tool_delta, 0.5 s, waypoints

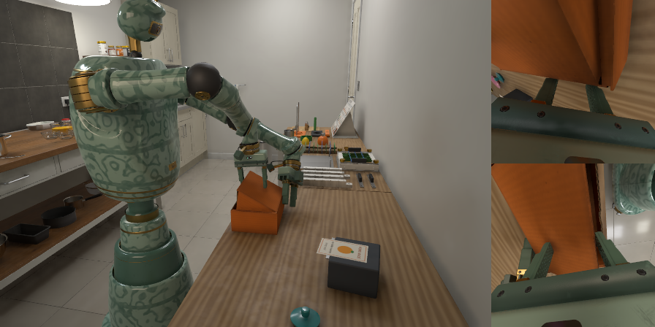R 18 382 1033, 8 100 -1, -97 8 23, 70. L 145 455 1035, -13 83 -54, 57 50 65, 45. Base. Camera 500, -1 28 96, 100 3 0

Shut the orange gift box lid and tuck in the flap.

R501508510513500500499 L500501501500500500499 B500500500
